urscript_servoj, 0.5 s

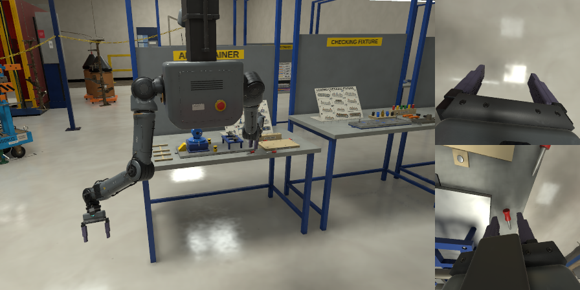R joints 28 11 30 65 -23 -99 62, 536 -471 809, -2 6 -100, -94 -35 0, 40. L joints -17 4 43 74 4 -84 -54, 72 530 595, -42 -4 -91, 9 99 -8, 94. Torso joints 449. Base. Camera -1269 287 1456, 92 -25 -31, -27 -96 -2
servoj([0.4967, 0.1856, 0.5289, 1.1367, -0.4097, -1.7209, 1.0741]) # right
rq_move(146) # right
servoj([-0.3047, 0.0771, 0.7489, 1.2880, 0.0735, -1.4616, -0.9424]) # left
rq_move(0) # left
set_torso([0.449])
set_base([0.000, 0.000, 0.0000])

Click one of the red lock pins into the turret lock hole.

servoj([0.4864, 0.2002, 0.5011, 1.0700, -0.3926, -1.6461, 1.0751]) # right
set_base([0.000, 0.000, 0.0001])
